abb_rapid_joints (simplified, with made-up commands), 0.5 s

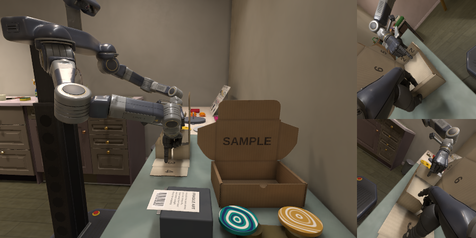R joints 44 62 -92 65 110 -68 -79, 481 -136 34, -9 11 -99, -2 99 11, 71, tips 15 -12 123, 16 106 124, 6 43 74, -10 40 66, -22 39 60. L joints 45 65 -96 82 94 -53 -62, 490 98 55, 14 0 -99, -2 100 0, 8, tips 15 -33 123, 16 -67 124, 6 -45 60, -10 -42 56, -22 -42 51. Torso joints 605. Base. Camera 615 -932 357, -11 97 -21, 99 11 -1
T_ROB_R: MoveAbsJ [44.3,62.2,-92.5,65.4,110.4,-68.3,-79.3], v10, fine, tool0;
T_ROB_R: g_MoveTo 71.4;
T_ROB_R: Set_thumb [14.9,-11.8,122.8];
T_ROB_R: Set_index [15.7,105.9,123.5];
T_ROB_R: Set_middle [6.1,43.2,74.1];
T_ROB_R: Set_ring [-9.8,39.8,65.9];
T_ROB_R: Set_little [-21.6,38.6,59.9];
T_ROB_L: MoveAbsJ [45.4,64.9,-96.3,82.4,93.8,-53.0,-62.4], v10, fine, tool0;
T_ROB_L: g_MoveTo 7.9;
T_ROB_L: Set_thumb [14.6,-33.1,122.8];
T_ROB_L: Set_index [15.6,-67.0,124.5];
T_ROB_L: Set_middle [6.4,-44.9,60.1];
T_ROB_L: Set_ring [-10.3,-42.3,56.5];
T_ROB_L: Set_little [-22.1,-42.1,51.1];
Set_torso [605.0];
Set_base [0.0,0.0,0.0];

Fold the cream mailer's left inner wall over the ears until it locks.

T_ROB_R: MoveAbsJ [43.5,61.9,-92.8,64.0,110.4,-68.6,-79.5], v20, fine, tool0;
T_ROB_R: g_MoveTo 71.5;
T_ROB_R: Set_thumb [15.0,-12.5,122.7];
T_ROB_R: Set_index [16.1,106.2,123.5];
T_ROB_R: Set_middle [5.9,43.3,75.0];
T_ROB_R: Set_ring [-9.5,40.4,67.7];
T_ROB_R: Set_little [-21.3,38.6,59.9];
T_ROB_L: MoveAbsJ [45.5,65.2,-96.1,82.7,93.8,-53.3,-62.1], v10, fine, tool0;
T_ROB_L: g_MoveTo 6.6;
T_ROB_L: Set_thumb [14.6,-32.4,122.9];
T_ROB_L: Set_index [16.1,-62.1,123.2];
T_ROB_L: Set_middle [6.4,-45.0,60.6];
T_ROB_L: Set_ring [-10.4,-42.1,56.7];
T_ROB_L: Set_little [-21.8,-42.1,51.4];
Set_base [0.0,0.1,0.0];
